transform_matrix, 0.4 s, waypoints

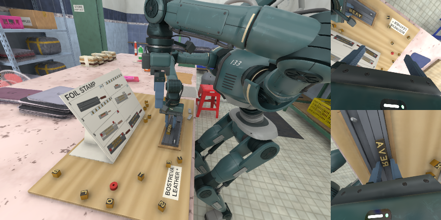R 371 47 48, 0 0 -100, 96 -27 0, 25. L 453 265 308, 0 0 -100, 0 100 0, 110. Base. Camera 476 671 480, -10 -87 -48, -99 9 6
right matrix: 0.267 0.964 0.000 0.371 0.964 -0.267 0.003 0.047 0.003 -0.001 -1.000 0.048; gripper: 0.025
left matrix: -1.000 -0.002 0.000 0.453 -0.002 1.000 -0.001 0.265 0.000 -0.001 -1.000 0.308; gripper: 0.110
base: 0.000 0.000 0.000

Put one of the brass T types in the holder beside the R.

right matrix: 0.209 0.978 0.002 0.378 0.978 -0.209 0.005 0.010 0.005 0.001 -1.000 0.087; gripper: 0.032
left matrix: -0.996 -0.092 -0.001 0.425 -0.092 0.996 -0.001 0.262 0.001 -0.001 -1.000 0.249; gripper: 0.051
